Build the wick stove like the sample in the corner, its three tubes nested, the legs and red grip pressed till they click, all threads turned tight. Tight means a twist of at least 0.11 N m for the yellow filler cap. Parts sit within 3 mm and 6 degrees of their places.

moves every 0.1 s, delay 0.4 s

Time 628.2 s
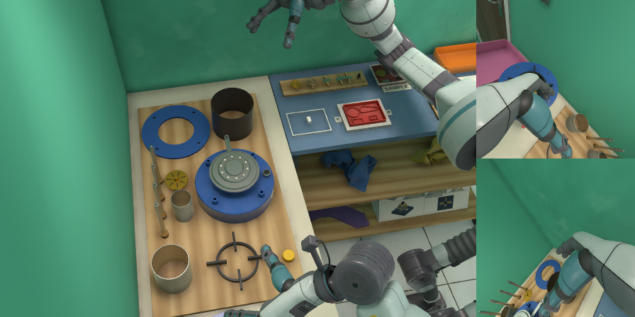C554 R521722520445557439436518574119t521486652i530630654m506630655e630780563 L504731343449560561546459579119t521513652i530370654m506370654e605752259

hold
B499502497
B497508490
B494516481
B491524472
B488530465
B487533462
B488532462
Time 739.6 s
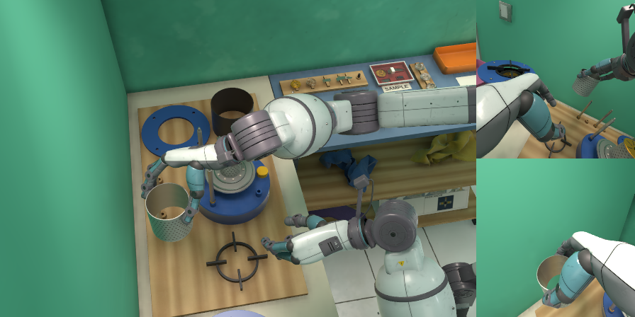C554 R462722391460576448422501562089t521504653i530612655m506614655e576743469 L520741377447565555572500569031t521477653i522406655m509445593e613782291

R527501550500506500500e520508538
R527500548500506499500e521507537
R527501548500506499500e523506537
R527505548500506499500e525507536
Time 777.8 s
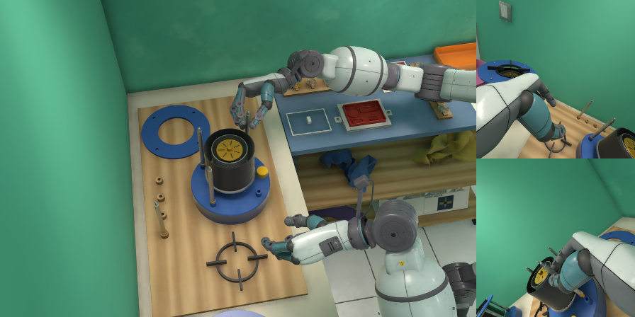C554 R505753467476524406403501525006t521542653i529568655m506570654e652777524 L520741377447565555572500569031t521477653i522406655m509445593e613782291

R498501500501500498500
R497503501502500496500
R498503501
R500504500
R500504500
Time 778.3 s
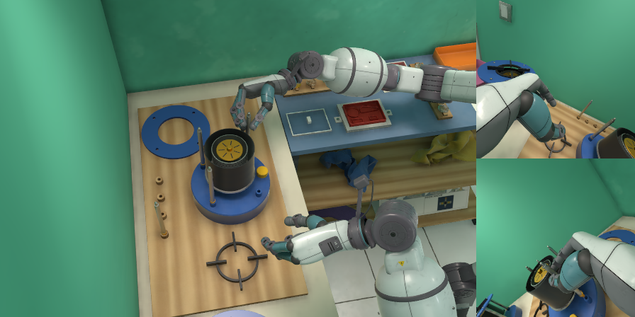C554 R505753467476524406403501525006t521542653i529568655m506570654e652776525 L520741377447565555572500569031t521477653i522406655m509445593e613783291

R500503500
R500502500
R500503500
R500503500
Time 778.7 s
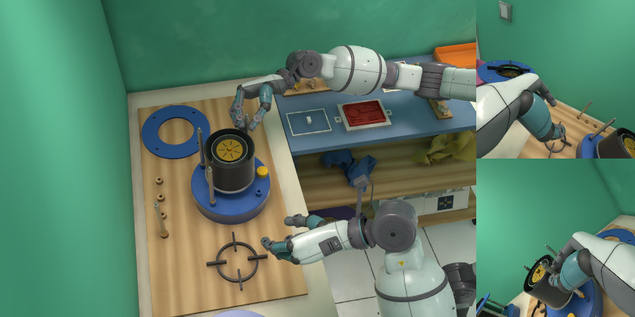C554 R504755467477526406403504525006t521543653i529568655m506570654e651775525 L520741377447565555572500569031t521477653i522406655m509445593e613783291

R500503500
hold
hold
hold
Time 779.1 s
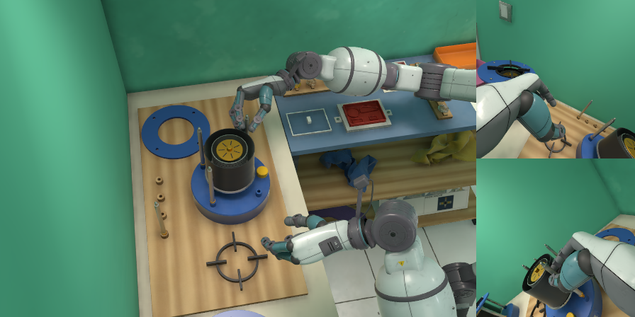C554 R504756467477526406403504525006t521542653i529568655m506570654e651776525 L520741377447565555572500569031t521477653i522406655m509445593e613782291

R500503500t504529488i500480491m500491496
R500506500t505535485i500476489m500489495
R500508500t506536484i500475489m500488495
R500508500
R500509500i500474488
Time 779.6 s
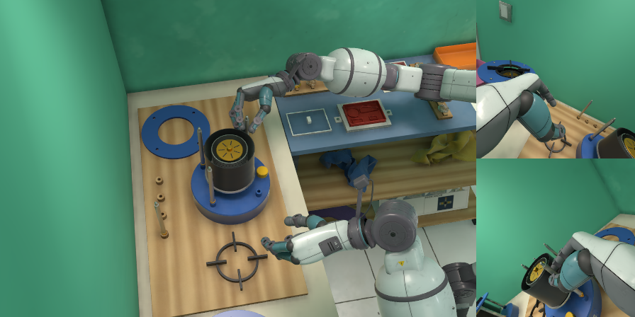C554 R504757467477526406403504525006t521543653i529568655m506570654e652776525 L520741377447565555572500569031t521477653i522406655m509445593e613782291

R500512499
R500512499
hold
Rt502535484i496475488
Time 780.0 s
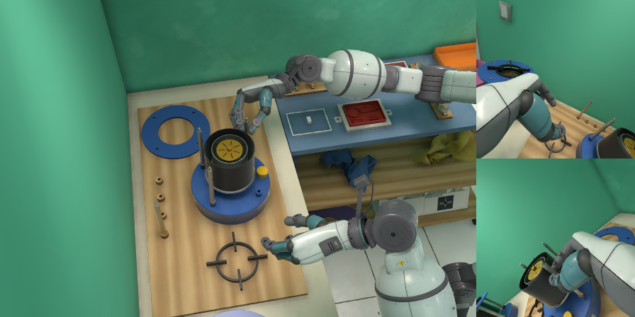C554 R504758468477526406403503525005t521544653i527568655m505570654e652778524 L520741377447565555572500569031t521477653i522406655m509445593e613782291

hold
R499507499
R499503500
R499499500
R499499500
